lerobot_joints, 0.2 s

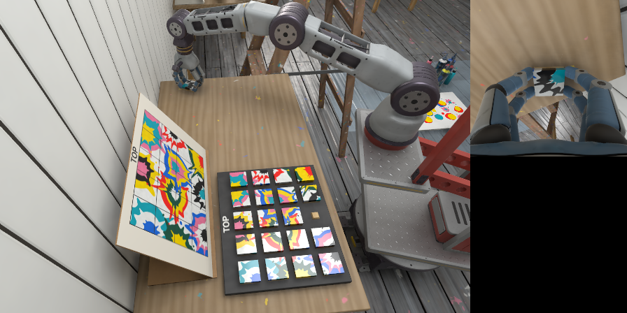R joints 7 67 37 0 76 2, 1081 -101 22, 1 0 -100, 99 -16 1, 46, tips 19 -30 147, 18 32 148, -18 32 147, -18 -31 147. Torso joints 336. Camera 684 802 746, 14 -61 -78, -98 -22 -1
{"j1.pos": 7.5, "j2.pos": 66.9, "j3.pos": 37.1, "j4.pos": 0.1, "j5.pos": 75.6, "j6.pos": 1.6, "grip.pos": 36, "thumb_x.pos": 18.6, "thumb_y.pos": -30.1, "thumb_z.pos": 147.2, "index_x.pos": 18.4, "index_y.pos": 31.9, "index_z.pos": 147.7, "middle_x.pos": -18.4, "middle_y.pos": 31.6, "middle_z.pos": 147.4, "ring_x.pos": -18.4, "ring_y.pos": -30.6, "ring_z.pos": 147.1, "t1.pos": 335.6}

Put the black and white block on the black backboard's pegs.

{"j1.pos": 7.2, "j2.pos": 64.9, "j3.pos": 37.7, "j4.pos": 0.2, "j5.pos": 77.0, "j6.pos": 0.3, "grip.pos": 24, "thumb_x.pos": 18.6, "thumb_y.pos": -23.3, "thumb_z.pos": 144.6, "index_x.pos": 18.4, "index_y.pos": 17.9, "index_z.pos": 143.1, "middle_x.pos": -18.4, "middle_y.pos": 19.2, "middle_z.pos": 143.7, "ring_x.pos": -18.4, "ring_y.pos": -19.2, "ring_z.pos": 143.5, "t1.pos": 335.6}
